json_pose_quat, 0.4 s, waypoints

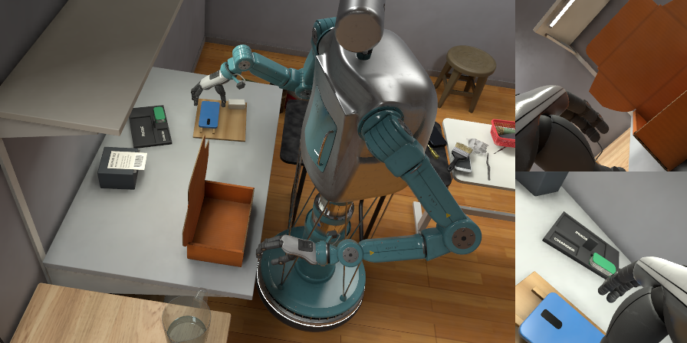R 405 -367 888, 1 -1 -100, 97 -23 1, 83, tips 15 -2 124, 21 96 126, 4 96 125. L 346 319 902, 65 -17 -74, -72 19 -67, 45, tips 15 -17 124, 21 -77 125, 4 -76 125. Base. Camera 643 1044 2054, -21 -66 -73, -97 21 10
{"right": {"position": [0.405, -0.367, 0.888], "rotation": [0.006, 0.783, 0.622, 0.000], "gripper": 0.083, "thumb": [0.015, -0.002, 0.124], "index": [0.021, 0.096, 0.126], "middle": [0.004, 0.096, 0.125]}, "left": {"position": [0.346, 0.319, 0.902], "rotation": [0.220, -0.569, 0.740, -0.284], "gripper": 0.045, "thumb": [0.015, -0.017, 0.124], "index": [0.021, -0.077, 0.125], "middle": [0.004, -0.076, 0.125]}, "base": [0.000, 0.000, 0.000]}

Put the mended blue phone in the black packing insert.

{"right": {"position": [0.405, -0.367, 0.824], "rotation": [0.004, 0.783, 0.622, -0.001]}}
